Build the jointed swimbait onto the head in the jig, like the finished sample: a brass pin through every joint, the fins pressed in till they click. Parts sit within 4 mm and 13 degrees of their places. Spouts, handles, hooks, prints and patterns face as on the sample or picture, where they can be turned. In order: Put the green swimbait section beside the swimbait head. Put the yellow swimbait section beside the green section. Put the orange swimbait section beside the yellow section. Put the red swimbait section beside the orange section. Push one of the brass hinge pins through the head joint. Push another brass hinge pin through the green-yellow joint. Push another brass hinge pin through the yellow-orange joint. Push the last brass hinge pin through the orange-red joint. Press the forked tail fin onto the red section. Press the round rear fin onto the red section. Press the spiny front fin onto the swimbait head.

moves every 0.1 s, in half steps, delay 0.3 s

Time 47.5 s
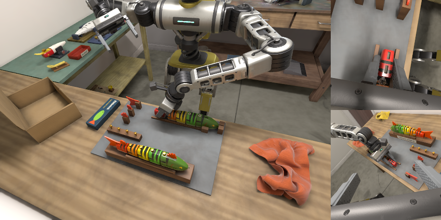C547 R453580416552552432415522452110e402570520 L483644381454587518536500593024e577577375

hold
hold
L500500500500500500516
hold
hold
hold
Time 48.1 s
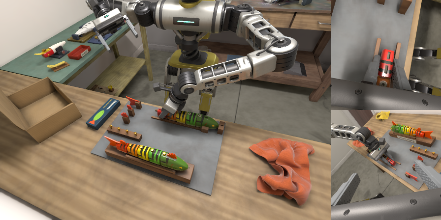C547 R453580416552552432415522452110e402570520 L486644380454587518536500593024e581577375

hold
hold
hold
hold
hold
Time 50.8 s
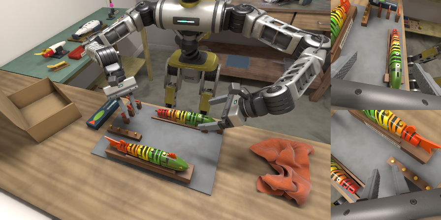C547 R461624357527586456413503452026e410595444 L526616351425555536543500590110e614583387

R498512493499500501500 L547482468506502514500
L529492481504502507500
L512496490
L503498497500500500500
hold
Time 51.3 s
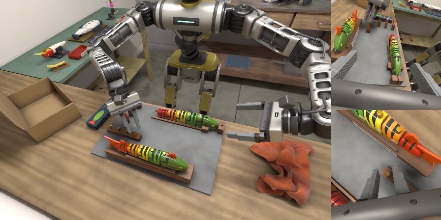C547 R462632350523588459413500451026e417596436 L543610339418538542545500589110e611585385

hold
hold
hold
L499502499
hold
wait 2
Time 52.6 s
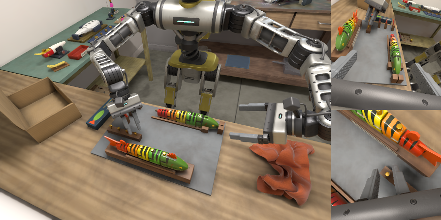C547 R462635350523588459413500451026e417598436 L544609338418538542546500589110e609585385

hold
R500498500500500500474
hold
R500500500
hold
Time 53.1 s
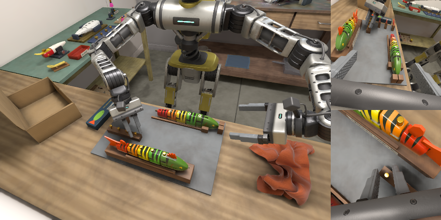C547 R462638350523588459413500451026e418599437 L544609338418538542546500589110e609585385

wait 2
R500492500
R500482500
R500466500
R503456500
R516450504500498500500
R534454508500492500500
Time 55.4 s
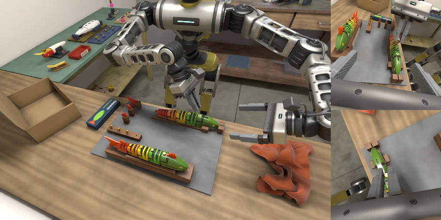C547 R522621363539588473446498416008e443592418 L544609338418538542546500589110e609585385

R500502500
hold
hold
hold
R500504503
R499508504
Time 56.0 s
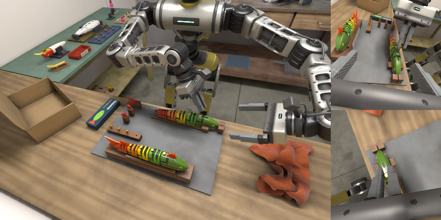C547 R525622364540588474449498414008e445592417 L544609338418538542546500589110e609585385

R500512503499500501500
R500512500
R500510500
R500510500
R500510500
R500512500
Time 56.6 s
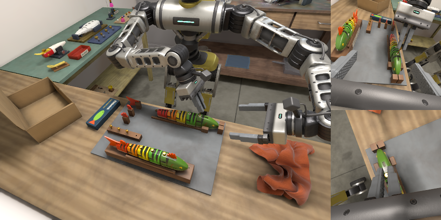C547 R525625365540588474449497414008e445594418 L544609338418538542546500589110e609585385

R500512500
R500512500
R500510500
R500510500
R500512500
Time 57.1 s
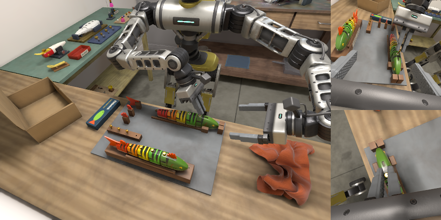C547 R525628365540588473449497414008e445595418 L544609338418538542546500589110e609585385

R500512500
R500508500
R500504500
hold
hold
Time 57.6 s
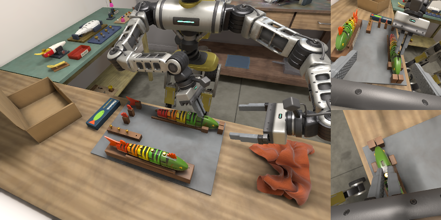C547 R525631365540588474449497414008e445597419 L544609338418538542546500589110e609585385

R500500500500500500517
hold
hold
R500500500
hold
hold
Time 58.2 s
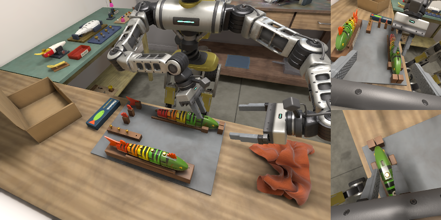C547 R525631365540588473449497414025e445597419 L544609338418538542546500589110e609585385

R497490500
R493480499
R476474496500506500500
R453476494501510499500
R426486488501516499500
R408496484501520499500
R399504484500520500500
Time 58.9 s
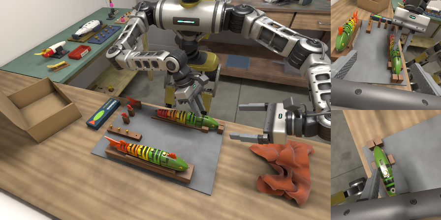C547 R523628364539588473447497415025e443595419 L544609338418538542546500589110e609585385

R399506484500520500500
R398506483501522499500
R398506483501522499500
R398506486500522500500
R398506486500520500500
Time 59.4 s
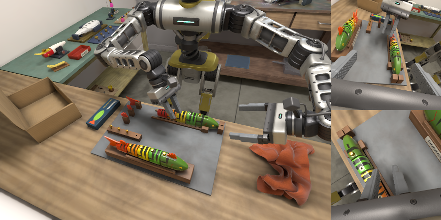C547 R498626360535588467433498426025e428595427 L544609338418538542546500589110e609585385

R396506484500520500500
R399506484501522499500
R413510487500520500500
R430516489500514500500
R455516493500508500500
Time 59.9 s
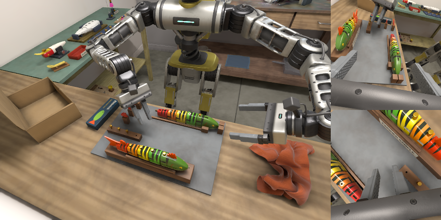C547 R469628356528587461419499441025e416595437 L544609338418538542546500589110e609585385

R477514495500506500500
R493508499
hold
hold
hold
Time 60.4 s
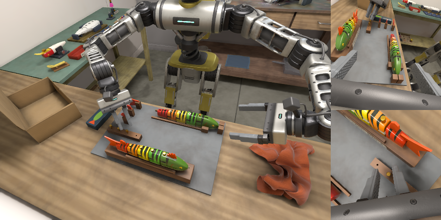C547 R453632353524587458413500451025e412596442 L544609338418538542546500589110e609585385

hold
hold
R503498500
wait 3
R500516500
R500530500
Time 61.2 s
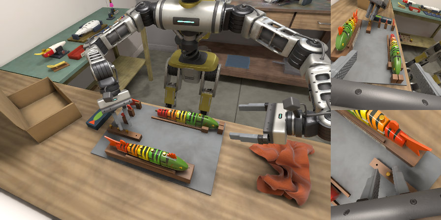C547 R453632353524587458413500452025e412596442 L544609338418538542546500589110e609585385

R500532500
R500526500
R500514500
hold
hold
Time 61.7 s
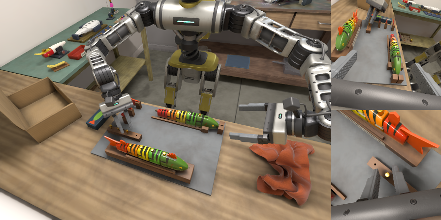C547 R453637353524587458413500451025e412598442 L544609338418538542546500589110e609585385

R500500500500498500474
hold
R500500500500500500500
hold
hold
hold
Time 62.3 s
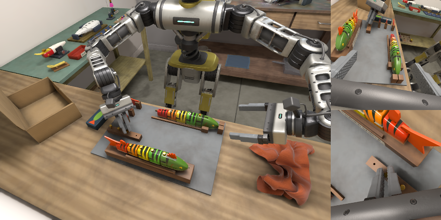C547 R453638353524587458413500451008e412599443 L544609338418538542546500589110e609585385

R500494500
R500484500
R500466500
R501454501
R514450502500496500500
R533452506500492500500
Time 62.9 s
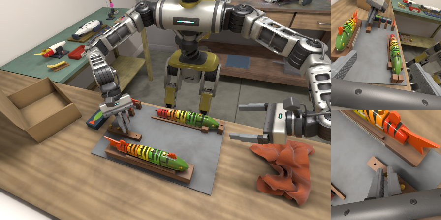C547 R453636353524587458413500451008e412598442 L544609338418538542546500589110e609585385

R560464513500486500500
R580478518500482500500
R593490522500478500500
R598492521500476500500
R600494523500476500500
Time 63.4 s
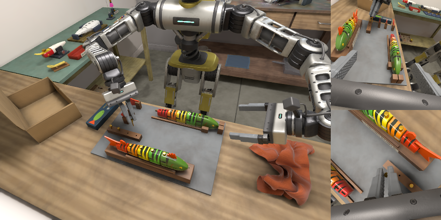C547 R463624355527587460417500444008e413594439 L544609338418538542546500589110e609585385

R600494523499476499500
R600494523499476499500
R600492523500476500500
R597494523500476500500
R590496522500478497500
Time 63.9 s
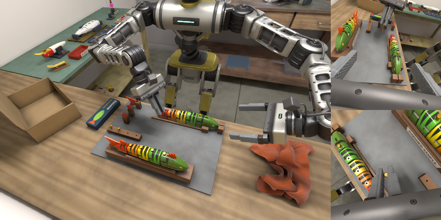C547 R490622362536587466432499427008e421594431 L544609338418538542546500589110e609585384

R570500517500482497500
R550506511500488500500
R527510506500494500500
R509508503
R500504500
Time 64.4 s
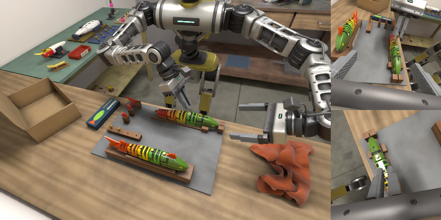C547 R513621367542587474447500415008e433594423 L544609338418538542546500589110e609585384

hold
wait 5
R499504501
R499508501
R500512500
R500512500
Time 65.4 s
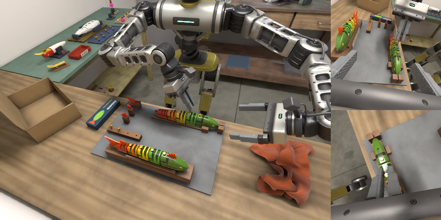C547 R515623368543587474449500414008e435594422 L544609338418538542546500589110e609585385

R500510500
R500510500
R500512500
R500512500
R499512501
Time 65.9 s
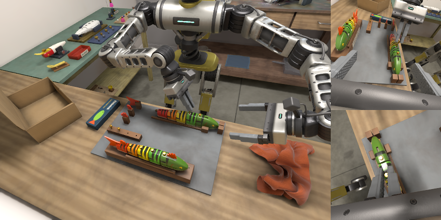C547 R515625368543587474449500414008e435596422 L544609338418538542546500589110e609585385

R499512501
R500512500
R499512499
R500512500
R500510500
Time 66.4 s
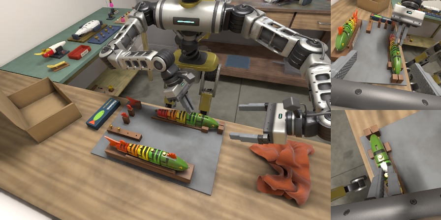C547 R515629368543587474449500414008e435597423 L544609338418538542546500589110e609585385

R499508501
hold
R500500500
hold
R500500500499500501517
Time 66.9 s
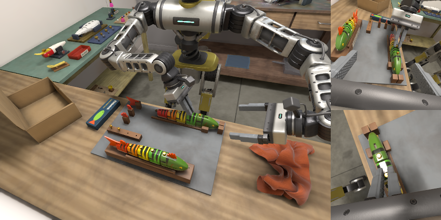C547 R515631368543587474449500414008e435599424 L544609338418538542546500589110e609585385

hold
R500500500500500500500
R500500500
hold
hold
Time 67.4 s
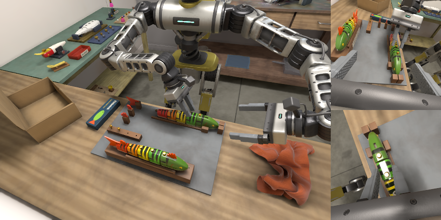C547 R515632368542587474449499414025e435599424 L544609338418538542546500589110e609585385

R497490500
R493480499
R476474496500504500500
R455474493500510500500
R429484488500516500500
R410498484500520500500
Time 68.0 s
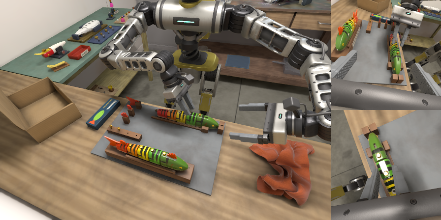C547 R514629368542587474448499414025e434598424 L544609338418538542546500589110e609585385

R402504484501520499500
R399506484501522499500
R399504484500522500500
R399504484500522500500
R399506484500522500500
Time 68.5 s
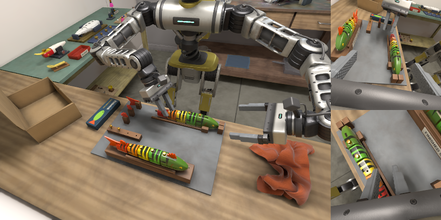C547 R491626364538587467435500424025e423596431 L544609338418538542546500589110e609585385

R398506483500522500500
R398506483500520500500
R399506484500520500500
R413510487500518500500
R432514490500516500500
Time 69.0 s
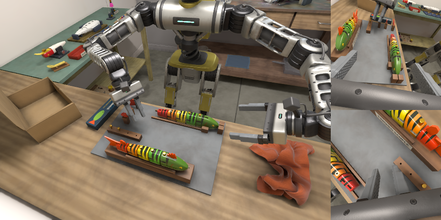C547 R463628360530587460420500440025e412596442 L544609338418538542546500589110e609585385

R457516493499510501500
R479514496
R493508499501502501500
hold
R501500499500500500500
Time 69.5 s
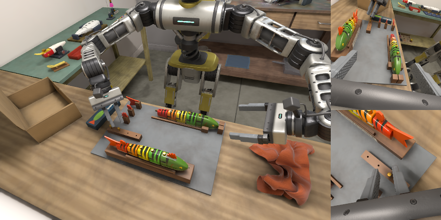C547 R445631357525586456413500451025e407596448 L544609338418538542546500589110e609585385

hold
R501502501
R501514501
R500528500
R499530499
R500526500
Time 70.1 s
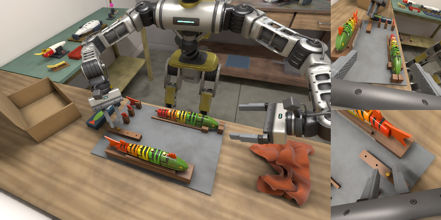C547 R444632357524587456413500451025e407596448 L544609338418538542546500589110e609585385

hold
hold
R500500500
R500500500500500500474
hold
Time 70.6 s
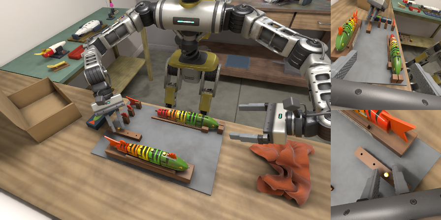C547 R444638357524587457413500451025e408599449 L544609338418538542546500589110e609585385

hold
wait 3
R500494500
R500484500
R500468500
R503454500
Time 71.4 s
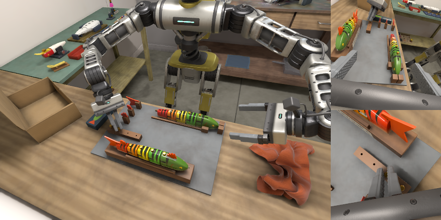C547 R444638357524587457413500451008e408599449 L544609338418538542546500589110e609585385

R514450502500496500500
R531454508500492500500
R556468514500486500500
R577480518499482499500
R591490520497478500500
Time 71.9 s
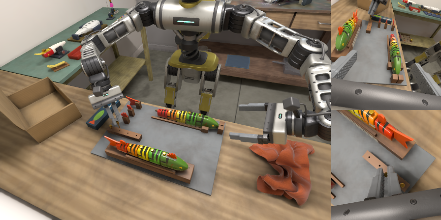C547 R446628357525587457414500449008e407595447 L544609338418538542546500589110e609585385

R597494523497476500500
R600494523500476500500
R600496523500474500500
R598496524499474499500
R597494523499476499500
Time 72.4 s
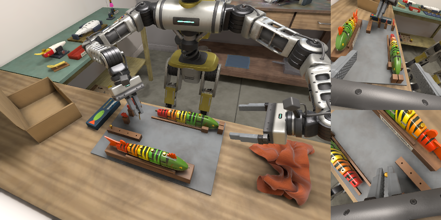C547 R469623363533586461425499434008e411595442 L544609338418538542546500589110e609585385

R595494522499478499500
R588498520499478499500
R570504517499482499500
R548508513500488500500
R526508508500494500500
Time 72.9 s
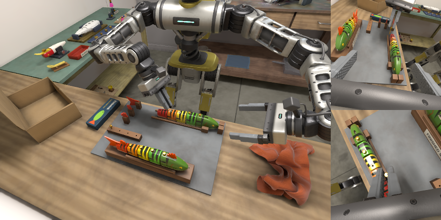C547 R496622369542585469442498418008e420595433 L544609338418538542546500589110e609585384

R507508501
hold
hold
R500500500
hold
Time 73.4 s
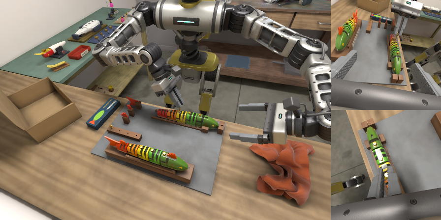C547 R505624371544585472449498414008e426597429 L544609338418538542546500589110e609585384

hold
R500504500
R499508501
R499512501
R501512501
R501512501
R500512500
R500512500
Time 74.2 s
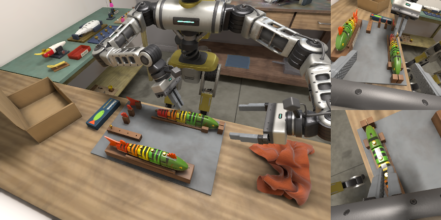C547 R505626371544585472449498414008e425598429 L544609338418538542546500589110e609585385

R500512500
R500510500
R499510501
R499512501
R500512500
